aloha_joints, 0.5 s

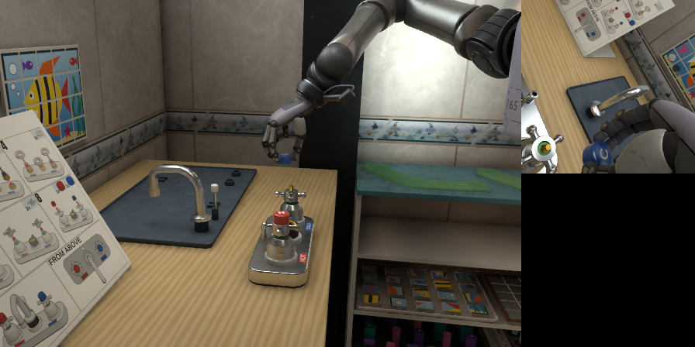R joints 137 63 29 127 57 46 -109, 466 -196 154, 0 0 -100, 100 6 0, 19, tips 12 23 104, 19 54 105, 5 55 106, -8 36 47. Torso joints 825. Base. Camera 626 705 396, -12 -95 -29, -99 12 1
[2.396, 1.101, 0.498, 2.212, 0.998, 0.795, -1.899, 0.24, 0.012, 0.023, 0.104, 0.019, 0.054, 0.105, 0.005, 0.055, 0.106, -0.008, 0.036, 0.047, 0.825, 0.000, 0.000, 0.000]

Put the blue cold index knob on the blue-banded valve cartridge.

[2.340, 1.055, 0.498, 2.224, 0.972, 0.662, -1.996, 0.04, 0.013, 0.033, 0.101, 0.019, 0.050, 0.104, 0.005, 0.049, 0.103, -0.008, 0.036, 0.047, 0.825, 0.000, 0.000, 0.000]
